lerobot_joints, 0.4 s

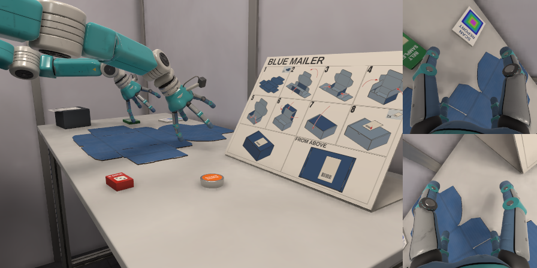R joints 78 12 -76 32 -122 47 47, 726 -109 79, 62 1 -79, -79 0 -62, 126, tips 0 -73 123, 72 0 123, 0 72 123, -72 0 123. L joints 59 32 -42 51 -138 54 26, 724 298 79, 62 0 -78, 78 0 62, 126, tips 0 73 123, 73 0 123, 0 -73 123, -73 0 123. Torso joints 518. Base. Camera 247 -930 244, 50 84 -21, 85 -52 -2
{"right_j1.pos": 77.6, "right_j2.pos": 12.3, "right_j3.pos": -76.1, "right_j4.pos": 31.6, "right_j5.pos": -122.1, "right_j6.pos": 46.6, "right_j7.pos": 46.5, "right_grip.pos": 100, "right_thumb_x.pos": 0.0, "right_thumb_y.pos": -72.6, "right_thumb_z.pos": 123.2, "right_index_x.pos": 72.4, "right_index_y.pos": 0.0, "right_index_z.pos": 123.3, "right_middle_x.pos": 0.0, "right_middle_y.pos": 72.4, "right_middle_z.pos": 123.3, "right_ring_x.pos": -72.5, "right_ring_y.pos": 0.0, "right_ring_z.pos": 123.2, "left_j1.pos": 58.6, "left_j2.pos": 31.5, "left_j3.pos": -41.8, "left_j4.pos": 50.6, "left_j5.pos": -138.4, "left_j6.pos": 53.8, "left_j7.pos": 26.2, "left_grip.pos": 100, "left_thumb_x.pos": 0.0, "left_thumb_y.pos": 72.7, "left_thumb_z.pos": 123.1, "left_index_x.pos": 72.8, "left_index_y.pos": 0.0, "left_index_z.pos": 123.1, "left_middle_x.pos": 0.0, "left_middle_y.pos": -72.8, "left_middle_z.pos": 123.1, "left_ring_x.pos": -72.8, "left_ring_y.pos": 0.0, "left_ring_z.pos": 123.1, "t1.pos": 517.8, "forward.pos": 0.0, "left.pos": 0.0, "turn_left.pos": 0.0}

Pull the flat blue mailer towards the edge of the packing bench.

{"right_j1.pos": 76.9, "right_j2.pos": 10.7, "right_j3.pos": -76.1, "right_j4.pos": 28.5, "right_j5.pos": -121.8, "right_j6.pos": 45.0, "right_j7.pos": 45.1, "right_grip.pos": 100, "right_thumb_x.pos": 0.0, "right_thumb_y.pos": -72.5, "right_thumb_z.pos": 123.2, "right_index_x.pos": 72.3, "right_index_y.pos": 0.0, "right_index_z.pos": 123.3, "right_middle_x.pos": 0.0, "right_middle_y.pos": 72.3, "right_middle_z.pos": 123.3, "right_ring_x.pos": -72.3, "right_ring_y.pos": 0.0, "right_ring_z.pos": 123.3, "left_j1.pos": 57.9, "left_j2.pos": 31.3, "left_j3.pos": -41.9, "left_j4.pos": 49.9, "left_j5.pos": -138.5, "left_j6.pos": 52.6, "left_j7.pos": 26.0, "left_grip.pos": 100, "left_thumb_x.pos": 0.0, "left_thumb_y.pos": 72.7, "left_thumb_z.pos": 123.1, "left_index_x.pos": 72.8, "left_index_y.pos": 0.0, "left_index_z.pos": 123.1, "left_middle_x.pos": 0.0, "left_middle_y.pos": -72.8, "left_middle_z.pos": 123.1, "left_ring_x.pos": -72.8, "left_ring_y.pos": 0.0, "left_ring_z.pos": 123.1, "t1.pos": 517.8, "forward.pos": -0.1, "left.pos": 0.0, "turn_left.pos": 0.0}
